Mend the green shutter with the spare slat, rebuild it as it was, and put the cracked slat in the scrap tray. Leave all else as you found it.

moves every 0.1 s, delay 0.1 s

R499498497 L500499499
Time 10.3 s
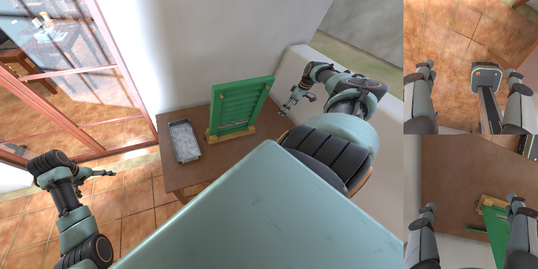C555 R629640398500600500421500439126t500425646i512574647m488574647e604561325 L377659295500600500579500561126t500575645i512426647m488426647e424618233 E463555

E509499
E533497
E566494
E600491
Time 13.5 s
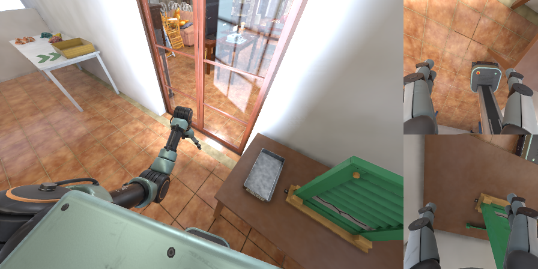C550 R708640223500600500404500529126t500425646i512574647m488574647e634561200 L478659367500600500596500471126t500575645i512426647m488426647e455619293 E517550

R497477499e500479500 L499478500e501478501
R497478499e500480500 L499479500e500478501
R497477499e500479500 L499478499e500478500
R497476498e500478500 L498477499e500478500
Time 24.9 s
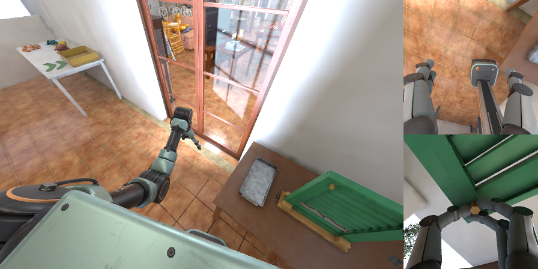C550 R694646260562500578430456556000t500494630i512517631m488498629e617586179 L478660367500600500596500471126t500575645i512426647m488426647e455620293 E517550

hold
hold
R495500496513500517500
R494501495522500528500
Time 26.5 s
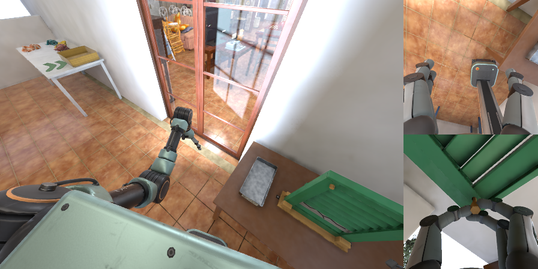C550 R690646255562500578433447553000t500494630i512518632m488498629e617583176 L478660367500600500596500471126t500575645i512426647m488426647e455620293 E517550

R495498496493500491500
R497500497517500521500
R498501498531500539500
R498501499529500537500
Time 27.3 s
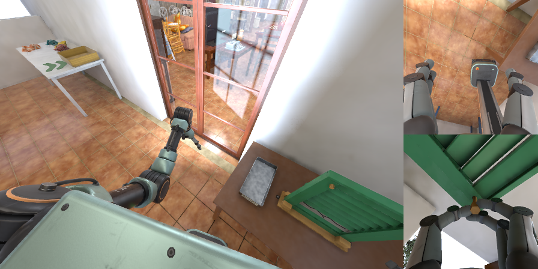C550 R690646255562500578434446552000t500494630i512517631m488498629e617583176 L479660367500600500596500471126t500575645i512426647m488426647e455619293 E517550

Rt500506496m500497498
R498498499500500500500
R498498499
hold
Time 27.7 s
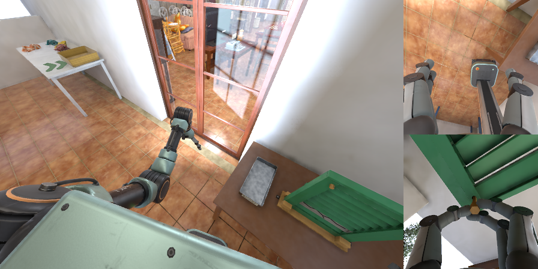C550 R690646255562501578430455556000t500493630i512517631m488499630e618582176 L479660367500600500596500471126t500575645i512426647m488426647e456619293 E517550

Rt500505497i500494497m500498498
Rt500502499i500498499m500499499
Rt500499500i500501500m500501500
Rt500498500i500502500m500502500
Rt500496500i500503500m500503500
R499499500t500495500i500504500m500504500
Rt500487500i500511500m500515501
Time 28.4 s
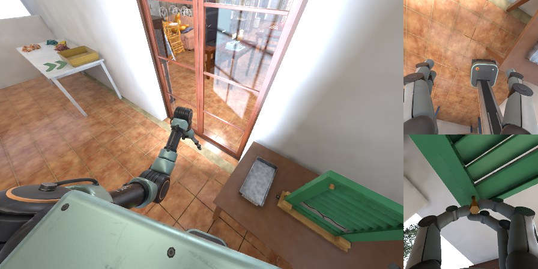C550 R690646255562501579430455555002t500491630i512519632m488501630e618582176 L479660367500600500596500471126t500575645i512426647m488426647e456619293 E517550

Rt500487500i500510499m500519500
Ri500505499
Rt500496499i500498499m500510500
Ri500495499
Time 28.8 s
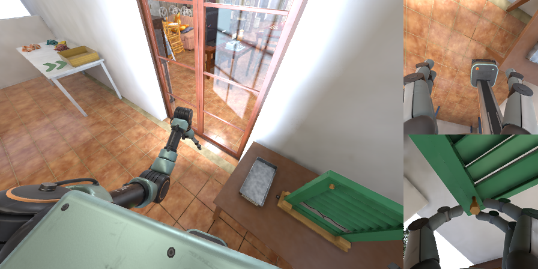C550 R690646255562501579430455555028t500478630i512529631m488518630e617582177 L479660367500600500596500471126t500575645i512426647m488426647e456619293 E517550

Ri500494500
hold
hold
hold
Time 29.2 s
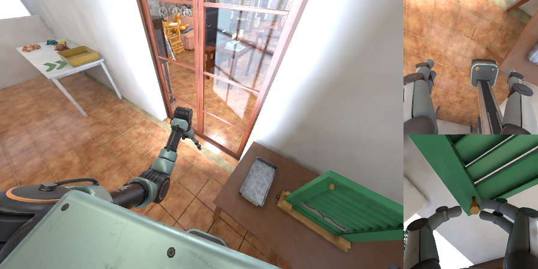C550 R690646255562501579430455555029t500477629i512523631m488522630e618582177 L479660367500600500596500471126t500575645i512426647m488426647e456619293 E517550

hold
R498498498
R493498492
R486499485
R477500480502500502500
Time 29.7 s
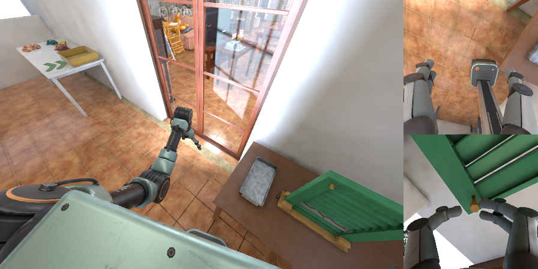C550 R688646253562501578430455556028t500477629i512522631m488522630e618581176 L479660367500600500596500471126t500575645i512426647m488426647e456619293 E517550

R470501482504500504500
R463503493508500508500
R460505506511500512500
R461505518512500514500
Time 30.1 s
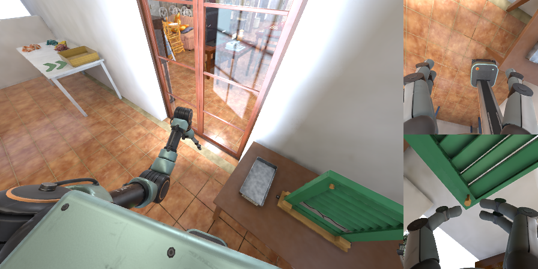C550 R676647248562500578435445552028t500477629i512522631m488522630e616578172 L479660367500600500596500471126t500575645i512426647m488426647e456619293 E517550

R464503525512500514500
R468501528512500514500
R470500530512500515500
R471499532512499515500
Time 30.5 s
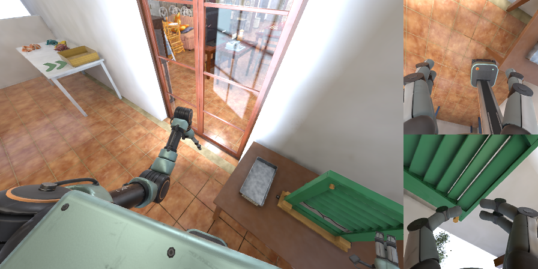C550 R662649259563499578449424541028t500477629i512522631m488522630e609585168 L479660367500600500596500471126t500575645i512426647m488426647e456619293 E517550

R471498532511499515500
R471498533511499515500
R471498533511499515500
R472497533512499515500
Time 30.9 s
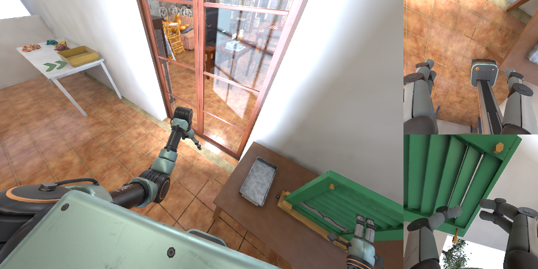C550 R651649273563500578467409526028t500477629i512522631m488522630e601595169 L479660367500600500596500471126t500575645i512426647m488426647e456619293 E517550

R473496533512499515500
R474496535511499514500
R477496533510499513500
R483497526508499511500
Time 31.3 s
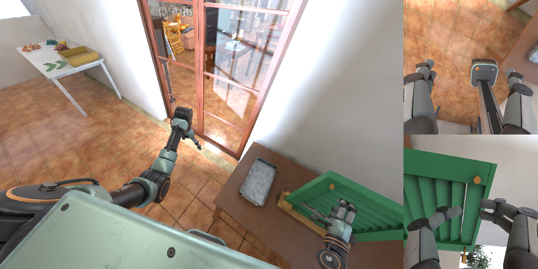C550 R640648287562500578486401510028t500477629i512522631m488522630e590608173 L479660367500600500596500471126t500575645i512426647m488426647e456619293 E517550

R489498517505499508500
R494498508
R498498502501500501500
hold
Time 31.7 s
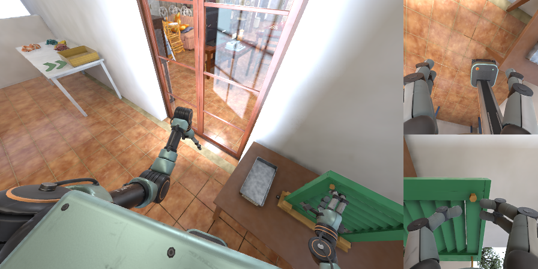C550 R636647294562501579496400504028t500477629i512522631m488522630e584614177 L479660367500600500596500471126t500575645i512426647m488426647e456619293 E517550

hold
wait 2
R499500498
hold
hold
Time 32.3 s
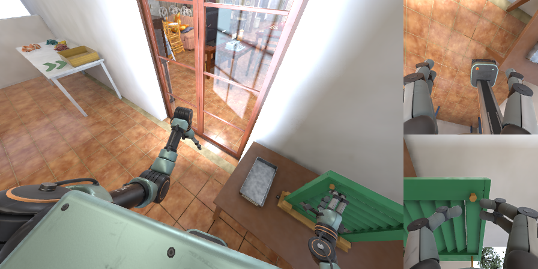C550 R636648294562500578496400504028t500477629i512522631m488522630e584614177 L479660367500600500596500471126t500575645i512426647m488426647e456619293 E517550

hold
R504500505
R508500511
R511500514
R511500515
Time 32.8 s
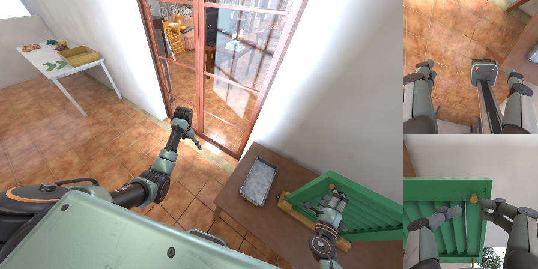C550 R638648296562500578496400503028t500477629i512522631m488522630e585615180 L479660367500600500596500471126t500575645i512426647m488426647e456619293 E517550

R510500513
R508499509
R505499506
R503498505
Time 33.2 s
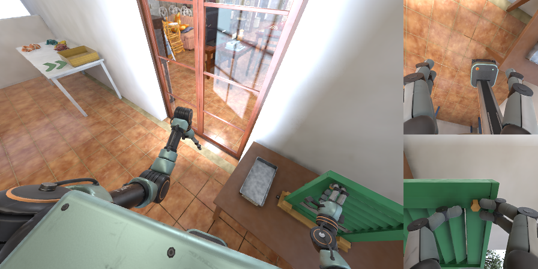C550 R642648301562500578496400504028t500477629i512522631m488522630e586617185 L479660367500600500596500471126t500575645i512426647m488426647e456619293 E517550

hold
R501499501
hold
hold
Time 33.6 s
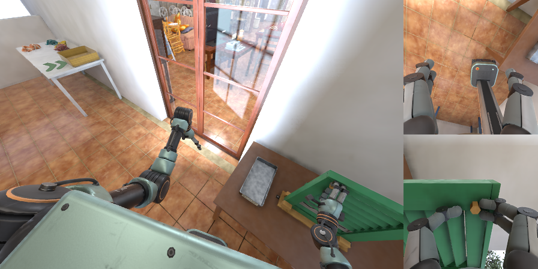C550 R644648303562500578496400504028t500477629i512522630m488522630e587618186 L479660367500600500596500471126t500575645i512426647m488426647e456620293 E517550

Rt500504500i500496500m500495500
hold
Rm500495500
Rt500503501i500501501m500495500
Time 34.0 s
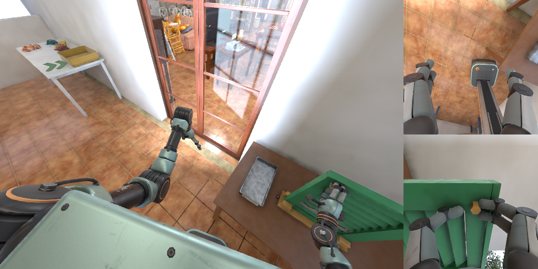C550 R644648303562500578496400504022t500480629i512520630m488518630e587618187 L479660367500600500596500471126t500575645i512426647m488426647e456619294 E517550

Rm500495500
Rt500503501m500495500
Rt500503500m500495500
Rt500503500m500495500
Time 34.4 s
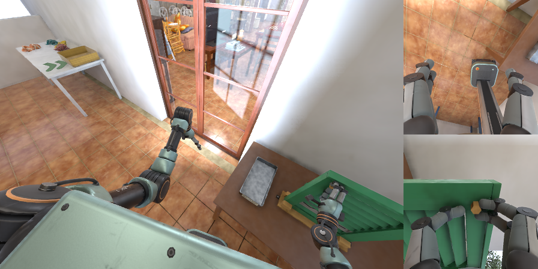C550 R644648303562501578496400504017t500482629i512521630m488513630e587618186 L479660367500600500596500471126t500575645i512426647m488426647e456619294 E517550

Rt500503500m500495500
Rt500503501m500495500
Rt500503501m500495500
Rt500503501
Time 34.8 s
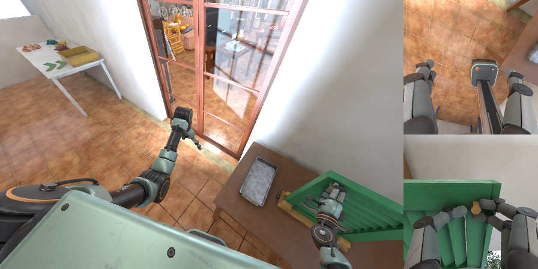C550 R644648303562500578496400504011t500486629i512521630m488507631e587618186 L479660367500600500596500471126t500575645i512426647m488426647e456619294 E517550

Rt500503500
Rt500503500
Rt500503500
Rt500503501
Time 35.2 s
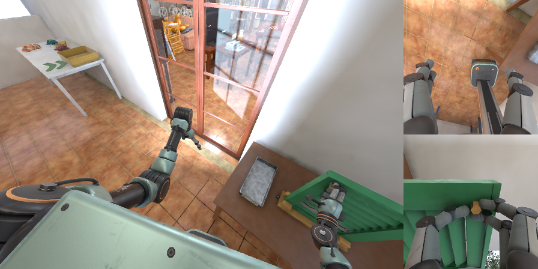C550 R644648303562500578496400504006t500489629i512521630m488504631e587618186 L479660367500600500596500471126t500575645i512426647m488426647e456619294 E517550

Rt500503501
Rt500503501
Rt500501501
Rt500502498i500497499m500496498
Rt500506494i500493497m500492495
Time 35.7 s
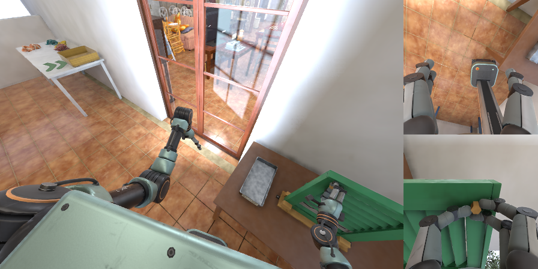C550 R644648303562500578496400504002t500493629i512521630m488504631e587618186 L479660367500600500596500471126t500575645i512426647m488426647e456619294 E517550

Rt500510492i500490496m500490493
R499499500507500509500t500509493m500492495
R496499499520500525500t500509494i500490497m500493496
R496499497515500519500t500508495i500492498m500494497
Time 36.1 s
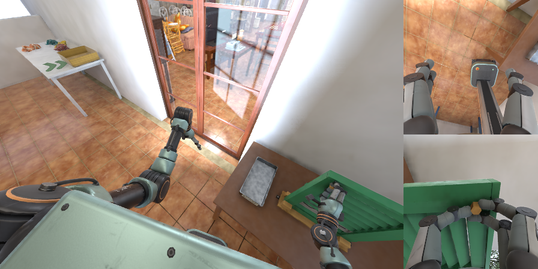C550 R643648303562500579505400497000t500494628i512519629m488500628e587618186 L479660367500600500596500471126t500575645i512426647m488426647e456619293 E517550

R497498496493500491500t500505497i500495499m500497499
R499497495475500467500t500504497i500496499m500498499
R499497494468500458500t500505496i500494498m500497498
R498498495481500476500t500507495i500493497m500495497
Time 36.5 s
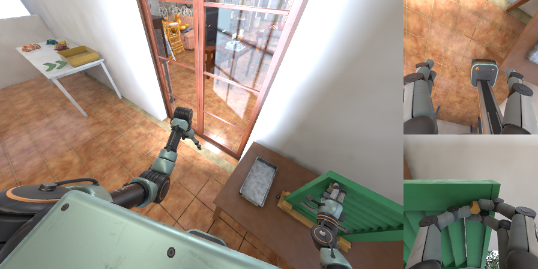C550 R643648302562500579489401509000t500494628i512519630m488500629e587617185 L479660367500600500596500471126t500575645i512426647m488426647e456620293 E517550

R496500497505500508500t500508495i500492496m500494496
R495501498525500532500t500509494i500491496m500493496
R494501498532500540500t500510493i500490495m500493495
hold
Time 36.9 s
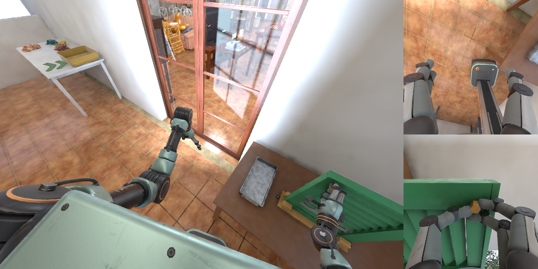C550 R642648302562500578503400498000t500494628i512519631m488500629e586617185 L479660367500600500596500471126t500575645i512426647m488426647e456620293 E517550

R497498496494500492500t500511493i500488495m500492495
R498497494475500468500i500488494
R498496494468500459500
Rt500511492m500492495
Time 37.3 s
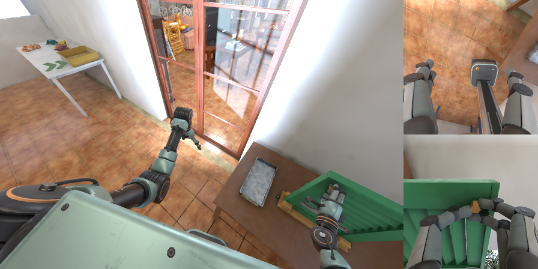C550 R642648301562501578489401510000t500495629i512519631m488499629e586617184 L479660367500600500596500471126t500575645i512426647m488426647e456620293 E517550

R496499497506500507500
R495500497518500523500
R496500497513499516500
hold
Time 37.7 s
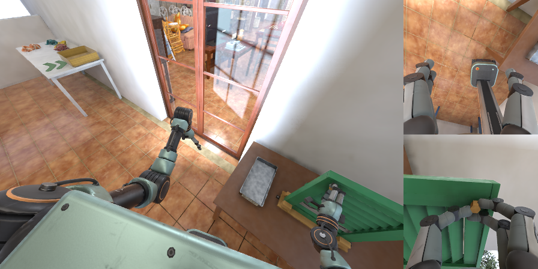C550 R642648301562501578495400505000t500495629i512519631m488499629e586617184 L479660367500600500596500471126t500575645i512426647m488426647e456620293 E517550

hold
hold
R495499496513500517500
R494500495522500528500
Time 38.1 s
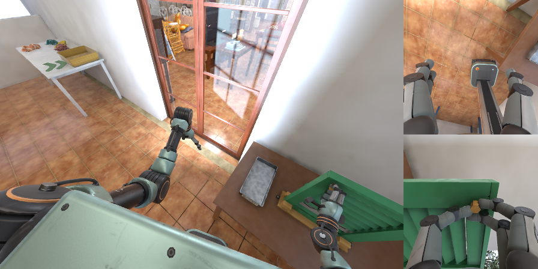C550 R642648301562500579498400502000t500495629i512519631m488499629e586617184 L479660367500600500596500471126t500575645i512426647m488426647e456620293 E517550

R494499493506500507500
R495498491483500477500
R496496491470500461500
R496496491471500463500
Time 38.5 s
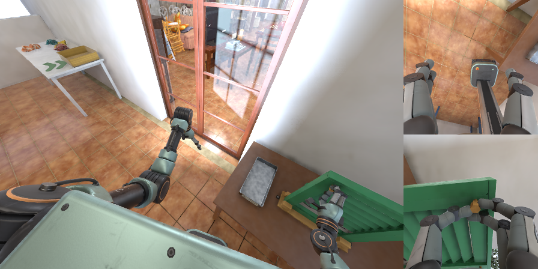C550 R641648299562500579496400503000t500495629i512519631m488499629e586616182 L479660367500600500596500471126t500575645i512426647m488426647e456620292 E517550

R494498492493500491500
R493500494517500521500
R492501495530500537500
R492500494529500536500
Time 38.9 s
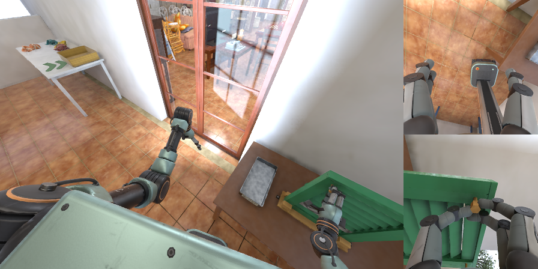C550 R640648297562501579495400505000t500495629i512519631m488499629e586615181 L479660367500600500596500471126t500575645i512426647m488426647e455620292 E517550

R493499492508500510500i500487494
R495497491484500479500
R497496492470500461500m500491495
R497497494472500463500t500512492i500487493
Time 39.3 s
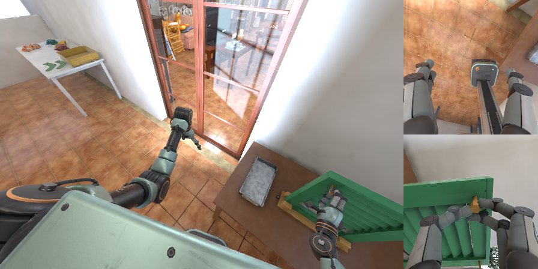C550 R639648296562501578496400504000t500495629i512519632m488499629e585615179 L479660367500600500596500471126t500575645i512426647m488426647e456620292 E517550

R496498496494500491500
R496500498517500521500
R496501500530500538500t500512491
R496500500529500536500
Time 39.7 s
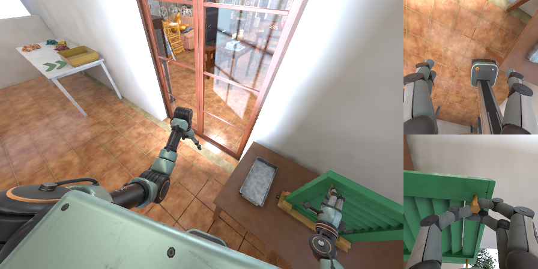C550 R638648296562500578495400504000t500495629i512519632m488499630e585615179 L479660367500600500596500471126t500575645i512426647m488426647e456620293 E517550

R498499499508500509500t500509494i500490495m500494496
R500498498485500481500
R500497497483500478500i500490495
hold
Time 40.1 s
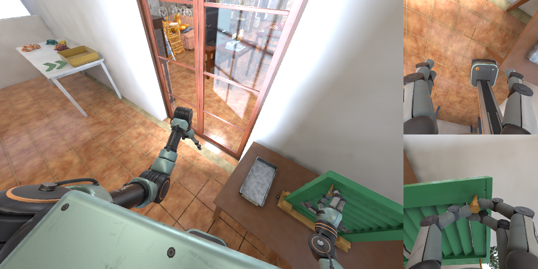C550 R638648296562501578500400501000t500495629i512519631m488499630e584615179 L479660367500600500596500471126t500575645i512426647m488426647e456619293 E517550

R499499499t500510493i500489494m500493495
hold
Ri500491495
Rt500503502i500495502m500501504
Rt500480517i500515515m500526518
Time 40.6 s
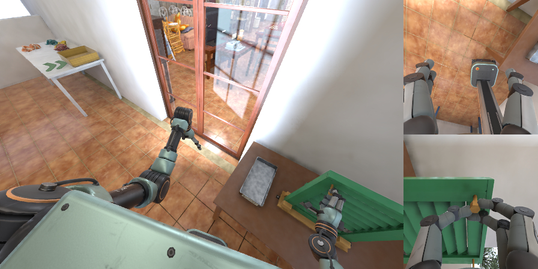C550 R638648296562500578496400503000t500495629i512519631m488499630e584615179 L479660367500600500596500471126t500575645i512426647m488426647e456619293 E517550

Rt500451520i500541518m500550521
Rt500440513i500551511m500561513
Rt500450501i500537502m500552500
Rt500472495m500530495
